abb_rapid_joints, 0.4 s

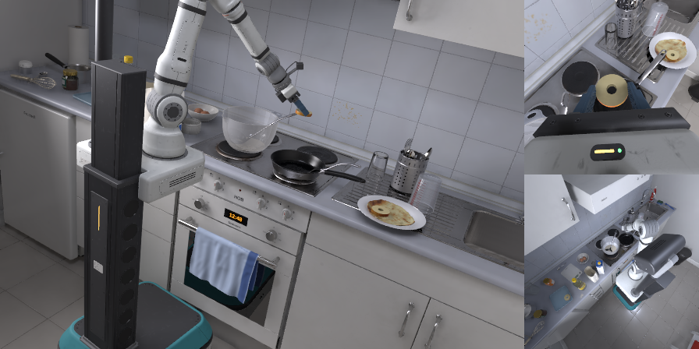R joints 26 5 131 -95 14 -74, 494 -274 258, 51 -51 -69, -69 -72 3, 58. Torso joints 592. Base. Camera -1065 -1057 771, 78 46 -42, 56 -81 16
MoveAbsJ [26.5,5.5,130.9,-94.8,13.5,-73.9], vmax, fine, tool0;
g_MoveTo 57.7;
Set_torso [591.6];
Set_base [0.0,0.0,0.0];

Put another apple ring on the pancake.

MoveAbsJ [41.0,11.7,123.9,-106.0,3.3,-73.0], vmax, fine, tool0;
g_MoveTo 52.9;
Set_base [0.2,0.0,0.0];
